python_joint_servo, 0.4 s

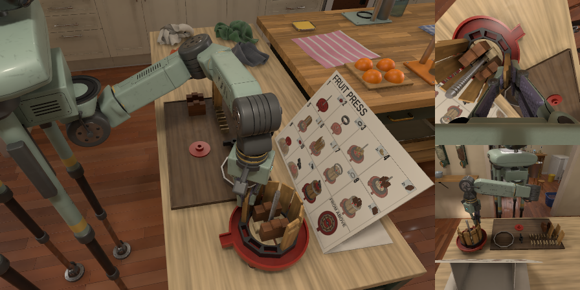R joints 0 111 77 98 68 99 35, 524 -387 149, 2 -1 -100, -69 72 -2, 11. Torso joints 618. Base. Camera 301 -699 702, 30 64 -71, 91 -42 0
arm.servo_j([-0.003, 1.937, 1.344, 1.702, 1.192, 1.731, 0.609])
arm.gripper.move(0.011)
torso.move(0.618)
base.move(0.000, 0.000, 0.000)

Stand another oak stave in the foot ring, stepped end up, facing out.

arm.servo_j([-0.003, 1.924, 1.356, 1.702, 1.199, 1.723, 0.614])
arm.gripper.move(0.000)
